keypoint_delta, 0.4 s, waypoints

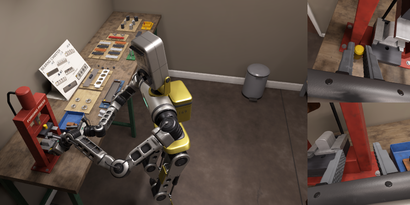R -558 1179 1055, -99 10 9, 9 0 100, 50. L -579 1121 874, -74 66 12, 17 0 99, 17. Base. Camera 1288, -2 67 74, 100 3 0

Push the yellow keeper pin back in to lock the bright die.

R507520541502470487495470488 L498536576478469499482469532 B500500500
